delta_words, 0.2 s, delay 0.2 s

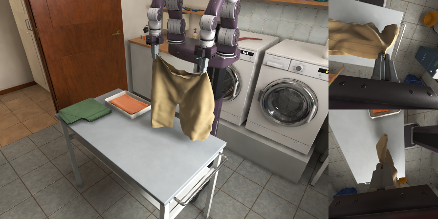R -46 427 1249, 0 100 0, 66 0 75, 3. L 202 423 1043, 0 100 1, 75 0 -66, 3. Base. Camera 1727, 1 54 84, 100 -2 0

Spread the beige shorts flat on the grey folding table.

R left 2 near 2 tipaway 0 close 3 L left 2 near 2 tipaway 0 open 2 B474500500
